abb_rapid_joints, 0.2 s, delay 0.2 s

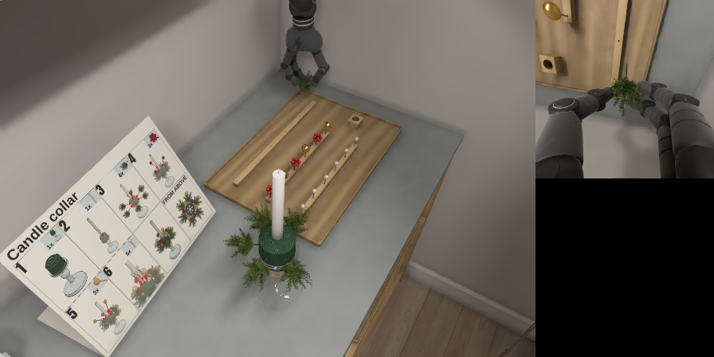R joints 85 62 -123 52 -63 18 96, 684 -885 99, -9 -1 -100, 98 -19 -9, 31, tips 0 -30 177, 15 29 178, -15 18 178. Torso joints 918. Base. Camera 436 268 898, 21 -65 -73, -95 -30 0
MoveAbsJ [85.2,61.9,-122.6,52.4,-63.5,18.3,95.9], vmax, fine, tool0;
g_MoveTo 30.8;
Set_thumb [0.0,-29.9,176.6];
Set_index [15.2,28.9,178.3];
Set_middle [-15.2,17.9,177.8];
Set_torso [917.7];
Set_base [0.0,0.0,0.0];

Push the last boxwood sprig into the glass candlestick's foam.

MoveAbsJ [90.4,70.7,-122.3,68.8,-60.8,18.5,73.0], vmax, fine, tool0;
g_MoveTo 15.9;
Set_thumb [0.0,-23.9,175.6];
Set_index [15.2,23.4,177.3];
Set_middle [-15.2,14.4,176.6];
Set_base [0.1,0.0,0.1];
